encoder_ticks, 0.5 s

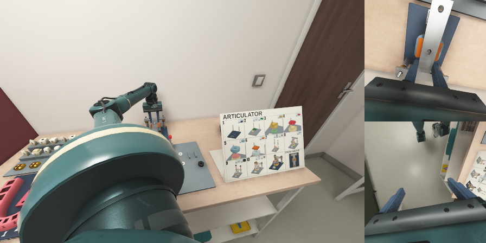R joints 137 36 -105 100 -51 98 -119, 389 -148 372, 0 0 -100, 0 100 0, 110. L joints -44 81 51 58 81 -92 32, 255 741 101, 0 0 -100, -95 33 0, 33. Torso joints 423. Base. Head 60 32. Camera 74 78 512, 42 73 -53, 86 -50 0
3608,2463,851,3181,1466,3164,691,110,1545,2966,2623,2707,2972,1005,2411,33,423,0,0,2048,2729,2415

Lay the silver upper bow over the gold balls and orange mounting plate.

3608,2463,851,3181,1466,3164,691,110,1545,2966,2620,2708,2973,1009,2412,49,423,0,0,2048,2727,2416
